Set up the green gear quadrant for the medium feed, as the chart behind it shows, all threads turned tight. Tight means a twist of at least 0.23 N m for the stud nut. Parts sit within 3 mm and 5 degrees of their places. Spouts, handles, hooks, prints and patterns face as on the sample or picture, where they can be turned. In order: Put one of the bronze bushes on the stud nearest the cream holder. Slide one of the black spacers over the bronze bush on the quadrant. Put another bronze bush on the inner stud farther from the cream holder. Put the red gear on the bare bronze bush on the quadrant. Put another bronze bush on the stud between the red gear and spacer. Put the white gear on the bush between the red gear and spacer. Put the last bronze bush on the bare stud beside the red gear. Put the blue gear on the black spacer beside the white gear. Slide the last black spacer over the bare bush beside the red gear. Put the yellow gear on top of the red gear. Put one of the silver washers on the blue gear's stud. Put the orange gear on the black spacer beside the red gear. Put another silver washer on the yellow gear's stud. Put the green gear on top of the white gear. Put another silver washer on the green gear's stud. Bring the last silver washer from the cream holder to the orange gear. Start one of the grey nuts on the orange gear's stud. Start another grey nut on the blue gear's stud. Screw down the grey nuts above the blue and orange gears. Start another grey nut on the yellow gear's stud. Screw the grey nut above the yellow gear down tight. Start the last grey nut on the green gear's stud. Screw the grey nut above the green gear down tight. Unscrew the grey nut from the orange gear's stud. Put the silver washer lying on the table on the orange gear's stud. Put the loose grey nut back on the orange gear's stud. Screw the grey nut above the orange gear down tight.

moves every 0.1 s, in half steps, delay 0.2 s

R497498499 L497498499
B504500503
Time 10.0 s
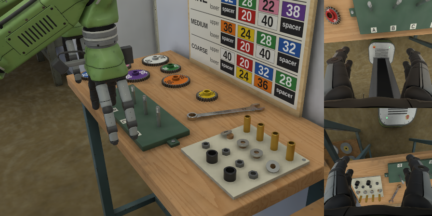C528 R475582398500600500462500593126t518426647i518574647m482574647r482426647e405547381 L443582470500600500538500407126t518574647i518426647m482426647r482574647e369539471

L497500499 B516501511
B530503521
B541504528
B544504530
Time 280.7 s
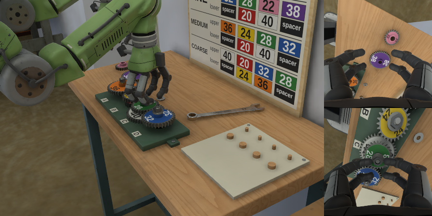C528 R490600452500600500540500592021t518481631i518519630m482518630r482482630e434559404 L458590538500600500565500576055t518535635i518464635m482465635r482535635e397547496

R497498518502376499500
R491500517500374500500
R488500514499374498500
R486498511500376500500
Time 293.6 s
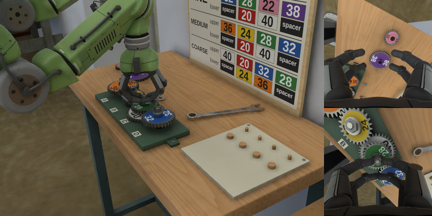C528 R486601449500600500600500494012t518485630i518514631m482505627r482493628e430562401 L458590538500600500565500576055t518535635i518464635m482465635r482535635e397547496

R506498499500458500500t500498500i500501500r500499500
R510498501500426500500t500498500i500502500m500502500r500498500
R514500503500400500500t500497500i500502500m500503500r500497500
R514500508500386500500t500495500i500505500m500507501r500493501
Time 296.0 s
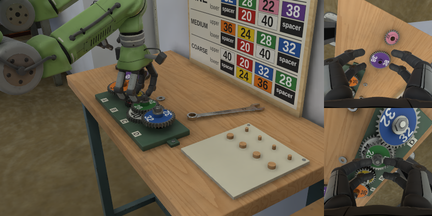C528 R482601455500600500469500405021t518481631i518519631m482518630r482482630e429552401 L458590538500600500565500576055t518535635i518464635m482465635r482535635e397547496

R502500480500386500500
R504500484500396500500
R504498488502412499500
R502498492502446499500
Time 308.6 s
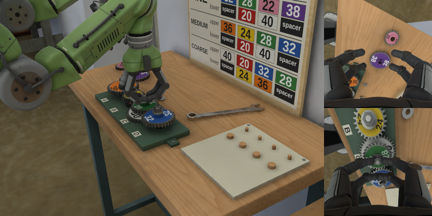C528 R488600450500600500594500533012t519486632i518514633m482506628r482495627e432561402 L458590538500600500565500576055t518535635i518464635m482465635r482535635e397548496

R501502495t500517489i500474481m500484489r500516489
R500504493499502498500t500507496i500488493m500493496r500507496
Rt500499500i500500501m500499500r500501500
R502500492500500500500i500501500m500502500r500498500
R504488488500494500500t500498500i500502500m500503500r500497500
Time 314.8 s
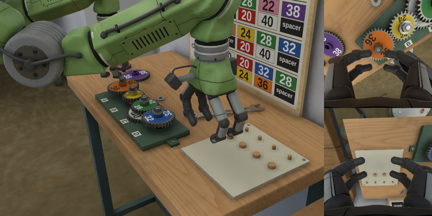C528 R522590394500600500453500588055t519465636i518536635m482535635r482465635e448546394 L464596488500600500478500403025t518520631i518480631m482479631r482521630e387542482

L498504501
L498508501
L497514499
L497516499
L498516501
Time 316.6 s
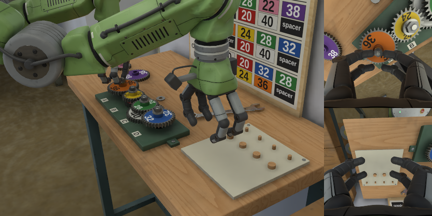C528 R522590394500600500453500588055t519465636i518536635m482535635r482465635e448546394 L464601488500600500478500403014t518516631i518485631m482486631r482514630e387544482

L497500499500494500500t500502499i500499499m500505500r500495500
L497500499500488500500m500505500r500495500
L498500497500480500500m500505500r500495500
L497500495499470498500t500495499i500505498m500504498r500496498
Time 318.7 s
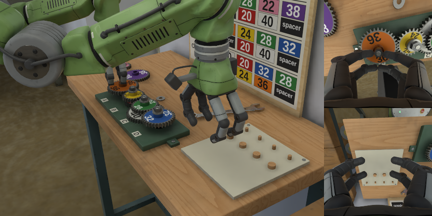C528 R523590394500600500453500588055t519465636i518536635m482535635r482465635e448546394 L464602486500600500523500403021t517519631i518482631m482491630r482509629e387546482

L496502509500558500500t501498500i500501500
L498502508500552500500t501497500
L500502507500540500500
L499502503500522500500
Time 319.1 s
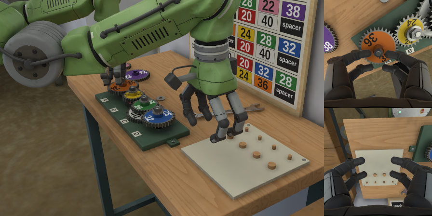C528 R522590394500600500453500588055t519465636i518536635m482535635r482465635e448546394 L464602487500600500487500401025t518520631i518480631m482482631r482518630e387545482

L498500501t500499500
hold
hold
L498498501t500495500i500505500m500505500r500495500
L498498501500502500500
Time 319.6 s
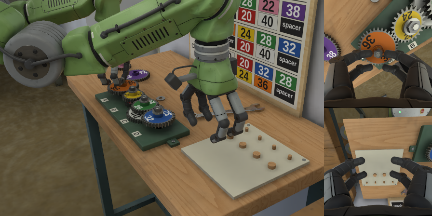C528 R522590394500600500453500588055t519465636i518536635m482535635r482465635e448546394 L464602487500600500477500403022t518519631i518481630m482481631r482518630e387544482

Li500505500m500505500
Lt500501500i500505500m500505500r500495500
Li500500499m500505500r500495500
Li500499500m500505500
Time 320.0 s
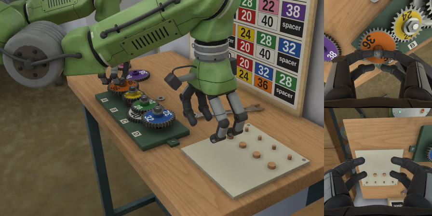C528 R522590394500600500453500588055t519465636i518536635m482535635r482465635e448546394 L464602488500600500476500403015t518516631i518485631m482486631r482513630e387544482

Lm500505500r500495500
Lm500505500r500495500
Lm500505500r500495500
Lt500495498i500506497m500504497r500496497
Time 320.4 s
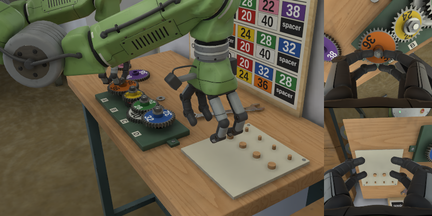C528 R522590394500600500453500588055t519465636i518536635m482535635r482465635e448546394 L464602488500600500476500403017t518517631i518484631m482492631r482508630e387544482

Lt500488494i500516491m500514490r500487491
Lt500483489i500524484m500521482r500479483
L497498499500498500500t500483489i500525483m500523482r500478482
L496498498502484499500t500483489r500478483
L497498495501466497500i500524484
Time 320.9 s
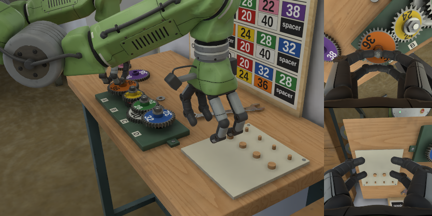C528 R522590394500600500453500588055t519465636i518536635m482535635r482465635e448546394 L464602488499600500477500403011t518513630i518487629m482495629r482505629e387544482

L498498492499442498500
L498498489500428500500
L499498491500432500500
L501498495500448500500
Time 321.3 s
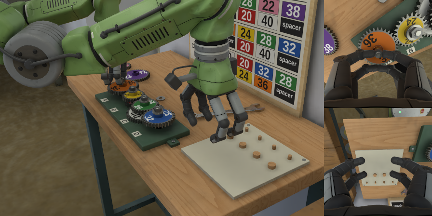C528 R522590394500600500453500588055t519465636i518536635m482535635r482465635e448546394 L463602486500600500506500400011t518514630i518487629m482495629r482505629e387546482

L509496499499472498500
Li500521486
hold
L509496507502500499500
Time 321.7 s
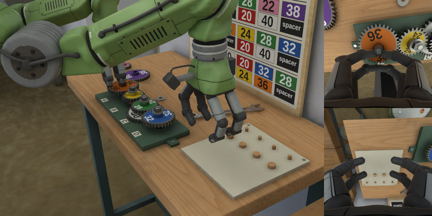C528 R522589394500600500453500588055t519465636i518536635m482535635r482465635e448546394 L462602484500600499536500407007t518512629i518489629m482495629r482505629e386547482

hold
hold
L501500502500500500500
hold
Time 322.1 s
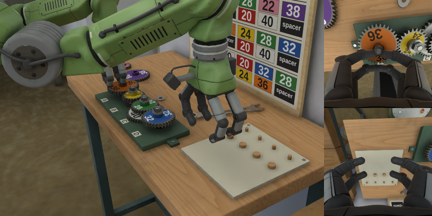C528 R522589394500600500453500588055t519465636i518536635m482535635r482465635e448546394 L462602484500600500536500407007t518512629i518489629m482495629r482505629e386547482

hold
hold
L510496505500502500500t500489493i500517490m500520486r500481486
L516494507t500495497i500508496m500509495r500491495
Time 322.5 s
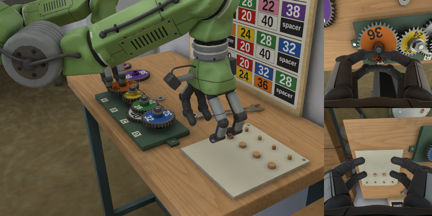C528 R522589394500600500453500588055t519465636i518536635m482535635r482465635e448546394 L462603484500600500536500407003t518510628i518491628m482495629r482505629e385547482

Lt500501500i500501500m500499500r500501500
L514496508502504499500i500500499m500498500r500502500
L514496508t500501499i500500499m500497500r500503500
L510498505500506500500t500501499i500500499m500497500r500503500
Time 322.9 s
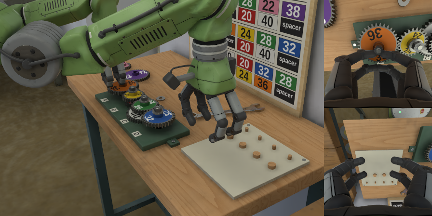C528 R522589394500600500453500588055t519465636i518536635m482535635r482465635e448546394 L462602484500600500536500407009t518513630i518488629m482493630r482507629e386547482

L509496507500516500500t500502499i500498499m500495500r500505500
L504496507500532500500t500506500i500495500m500490501r500510501
L502496511500556500500t500506500i500494500r500509501
L496498512500576500500i500495500m500493501r500507501
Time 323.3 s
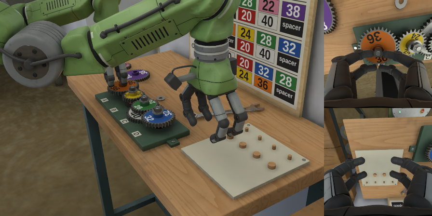C528 R522590394500600500453500588055t519465636i518536635m482535635r482465635e448546394 L464602485500600500525500403018t518517630i518483630m482488630r482512629e387546482

L496498512500570500500t500500501i500498501m500497500
L495498508500550500500t500498501i500501501
L498498504500526500500i500502501
Li500502500
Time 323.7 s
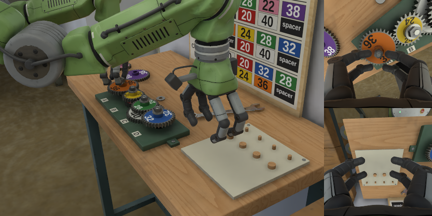C528 R522590394500600500453500588055t519465636i518536635m482535635r482465635e448546394 L464602487500600500480500402025t518520630i518479630m482482631r482518630e387544482

hold
hold
L498498501500506500500t500495500i500505500m500505500r500495500
L498498501500512500500
L497498502500510500500i500505500
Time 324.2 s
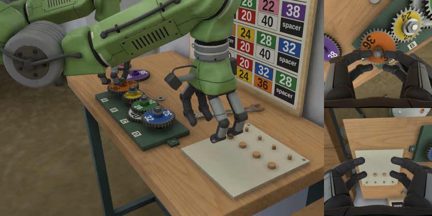C528 R522590394500600500453500588055t519465636i518536635m482535635r482465635e448546394 L464602488500600500476500403022t518519631i518481631m482482630r482519630e387544482

Lt500502500i500505500m500505500r500495500
Li500500499m500505500r500495500
Li500500499m500505500r500495500
L497500499m500505500r500495500
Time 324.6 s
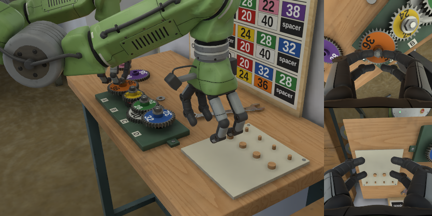C528 R522590394500600500453500588055t519465636i518536635m482535635r482465635e448546394 L464601488500600500471500404015t518516631i518485631m482488631r482513631e387544482

Lm500505500r500495500
Lm500505500r500495500
Lt500495498i500506497m500504497r500496497
Lt500488494i500515491m500513490r500487490
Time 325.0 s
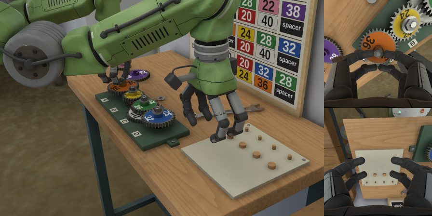C528 R522590394500600500453500588055t519465636i518536635m482535635r482465635e448546394 L464602488500600500471500404017t518518631i518484631m482493631r482507631e387544482

Lt500483490i500523485m500520483r500480483
Lt500484490i500524484m500521483r500479483
Lt501483490i500525484m500523483r500477483
hold
Li500525483
Lm500523482r500477482
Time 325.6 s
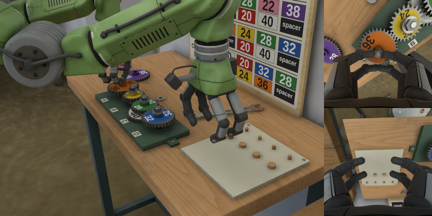C528 R522590394500600500453500588055t519465636i518536635m482535635r482465635e448546394 L464602488500600500471500404012t518514630i518486630m482494629r482506629e387544482

hold
hold
L499500498500486500500
L497500495500470500500
L498500492500452500500
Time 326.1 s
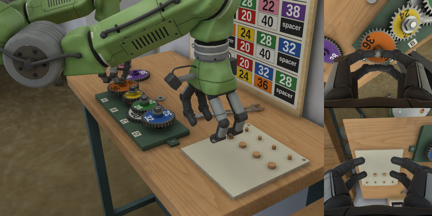C528 R522590394500600500453500588055t519465636i518536635m482535635r482465635e448546394 L464602488500600500474500404012t520514630i518486630m482494630r482506630e387544482

L498500492500442500500
L498500492500446500500
L499498494499456498500
L498498497499474498500
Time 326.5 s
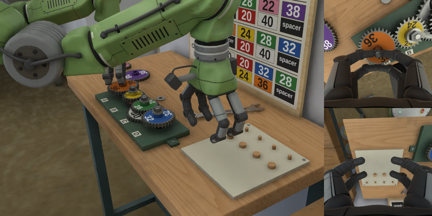C528 R522590394500600500453500588055t519465636i518536635m482535635r482465635e448546394 L464602486500600500508500400012t519514630i518486630m482494630r482506630e387546482

hold
hold
L487498498500500500500
L495498499
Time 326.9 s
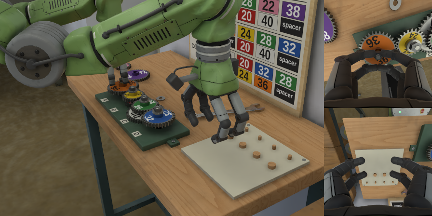C528 R523590394500600500453500588055t519465636i518536635m482535635r482465635e447546394 L465602486500600500520500402007t520511630i518488630m482494630r482506630e387546482

hold
Li501523483
Lt498487491i501523484
L490496499t499489492i501520486m500520485r500480485
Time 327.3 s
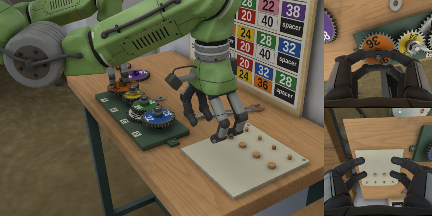C528 R523590394500600500453500588055t519465636i518536635m482535635r482465635e447546394 L466602486500600500520500402006t520511629i518489630m482494630r482506630e388546482

L487496498t500495497i501509495m500509494r500491494
L482498497t501500500i500500501m500501500r500499500
L482498497t501501500i500499500m500498500r500502500
L485500498500502500500t500501499i500499499m500497500r500503500
L487500498500504500500t500501499i500499499m500497500r500503500
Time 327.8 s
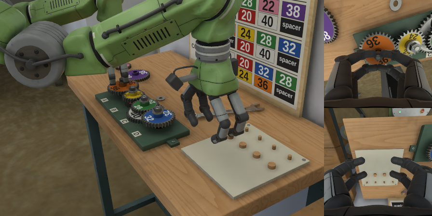C528 R523590394500600500453500588055t519465636i518536635m482535635r482465635e447546394 L465601486500600500520500402009t519513631i518487631m482494630r482506630e387546482

Lt500503499i500498498m500495500r500505500
L492500502500512500500t500506500i500495498m500489500r500510500
L494500506500522500500t499507500i500495499m500491500
L497498507500538500500t499505500
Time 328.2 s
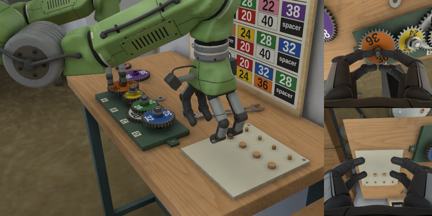C528 R522590394500600500453500588055t519465636i518536635m482535635r482465635e447546394 L464601485500600500519500402018t520517630i518483631m482490630r482511630e387546482

L498496508500550500500t499499500i500500501
L498496508500552500500i500502501
L500496507500544500500t500497500
L498496504500528500500
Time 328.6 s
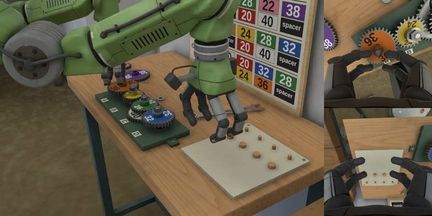C528 R522590394500600500453500588055t519465636i518535635m482535635r482465635e448546394 L463601487500600500490500400026t519521630i518480630m482482630r482518630e387544482

Lt500499500
hold
L498500501
Lt500499500i500502500m500501500r500499500
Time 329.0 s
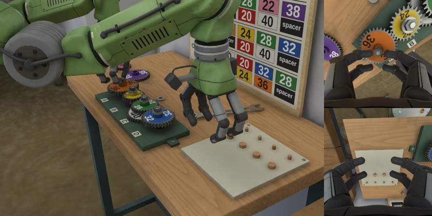C528 R522590394500600500453500588055t519465636i518536635m482535635r482465635e448546394 L464601488500600500474500403021t519519631i518481631m482482630r482518630e387544482

L498500501500502500500t500495500i500505500m500505500r500495500
L498498501500504500500i500505500
L498498501500504500500t500496500i500505500m500505500r500495500
Lt500502500i500501500m500505500r500495500
Lm500505500r500495500
Lm500505500r500495500
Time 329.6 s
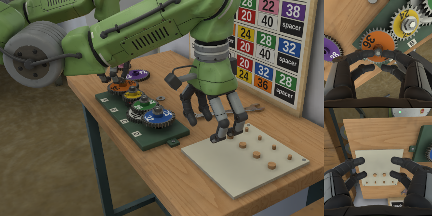C528 R522590394500600500453500588055t519465636i518536635m482535635r482465635e448546394 L464601488500600500472500404014t519515631i518485631m482487630r482513630e387544482

L497500499m500505500r500495500
Lm500505500r500495500
Lt500497499i500503498m500502499r500498499
Lt500490496i500513493m500510493r500490493
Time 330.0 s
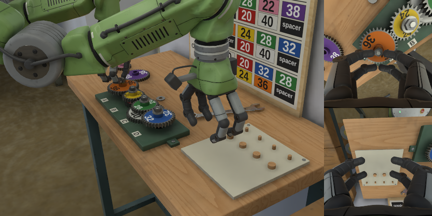C528 R522590394500600500453500588055t519465636i518536635m482535635r482465635e448546394 L464601488500600500472500404016t519517631i518485631m482492631r482508630e387544482

Lt500485491i500522486m500518485r500482485
Lt500484489i500525482m500522482r500478482
Lr500479483
Lt500483490i500526482m500522484r500478485
hold
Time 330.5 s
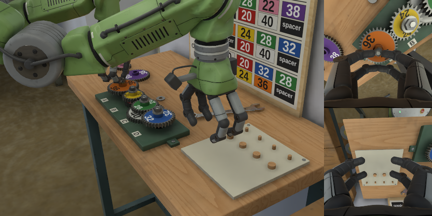C528 R522590394500600500453500588055t519465636i518536635m482535635r482465635e448546394 L464601488500600500472500404011t519513630i518486631m482495629r482505629e387544482

hold
Li500527481r500478483
hold
L498500501500498500500
L499500494499464498500
L497500488499424498500
L498500489500426500500
L499500494501456502500
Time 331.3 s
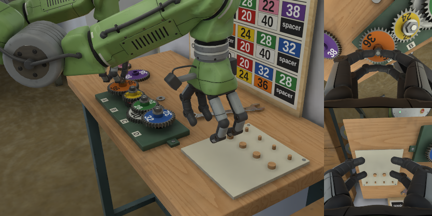C528 R522590394500600500453500588055t519465636i518536635m482535635r482465635e448546394 L463601487501600500496500400011t519513631i518486631m482495629r482505629e386545482

L499502498500484500500
hold
hold
L501502497500472500500t499485490i501523484m500520486r500481486
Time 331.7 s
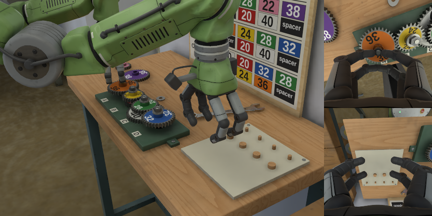C528 R522590394500600500453500588055t519465636i518536635m482535635r482465635e448546394 L463600486501600500516500401011t520513631i518486631m482495629r482505629e386546482

L502502492500440500500t499494497i500511495m500509495r500491495
L504502488500408500500t500499500i500501500m500501500r500499500
L509502488498388501500t501500500
L512502488498378501500
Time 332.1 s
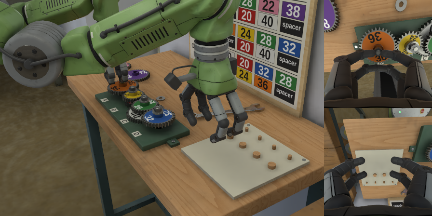C528 R522590394500600500453500588055t519465636i518536635m482535635r482465635e448546394 L464600484501600500550500414011t519514631i518487631m482494630r482505630e387547482

L514502492498376501500i500501500
L514502496500374500500t500499500
L516502500500372500500t499498500i500502499m500501500r500499500
L516502504500374500500t499496498i500505497m500504498r500496498
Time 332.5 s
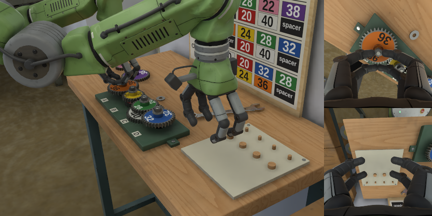C528 R523590394500600500453500588055t519465636i518536635m482535635r482465635e448546394 L467600482500600500598500482013t520515631i518486631m482493630r482506630e391550482

L514500508498374501500t499495498i500507496m500505497r500495497
L512502512498374501500
L509502515500374500500m500506497r500495497
L506502517500374500500t500495498m500506497
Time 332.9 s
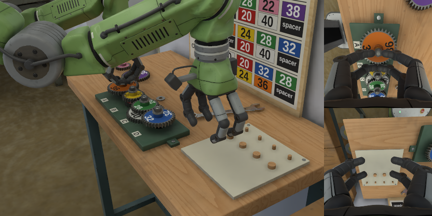C528 R523590394500600500453500588055t519465636i518536635m482535635r482465635e448546394 L471600483500600500576500566012t519514631i518486631m482494630r482506630e395552482

L502502520499374498500
L498502520499374498500
L493502520500374500500
L490502518500374500500m500505497
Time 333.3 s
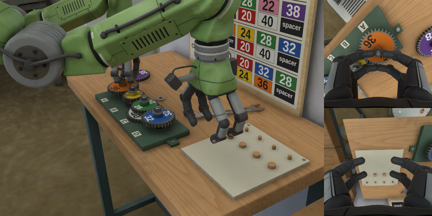C528 R522590394500600500453500588055t519465636i518536635m482535635r482465635e448546394 L473600487500600500497500600012t519514630i518486631m482494630r482506630e397554483

L487502517500374500500i499507497
L483502515500374500500i499507497
L479502512500374500500i499507497
L479502508500376500500
